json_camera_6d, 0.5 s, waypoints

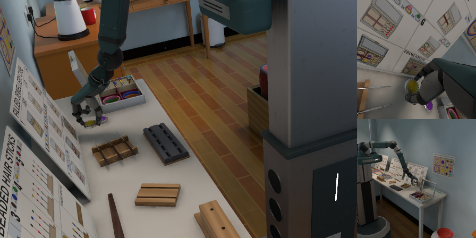R -285 9 1242, 12 87 48, -96 -1 26, 26, tips 15 17 124, 15 71 126, 6 44 71. Base. Camera 615, -14 -87 -47
{"arm": {"position": [-0.285, 0.009, 1.242], "rotation": [-0.234, 0.491, -0.839, -0.964, -0.008, 0.264], "gripper": 0.026, "thumb": [0.015, 0.017, 0.124], "index": [0.015, 0.071, 0.126], "middle": [0.006, 0.044, 0.071]}, "base": [0.000, 0.000, 0.000]}

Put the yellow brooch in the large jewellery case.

{"arm": {"position": [-0.116, -0.033, 1.244], "rotation": [-0.367, 0.482, -0.796, -0.922, -0.071, 0.382], "gripper": 0.011, "thumb": [0.015, 0.020, 0.125], "index": [0.015, 0.067, 0.125], "middle": [0.006, 0.044, 0.071]}, "base": [0.000, 0.000, 0.000]}
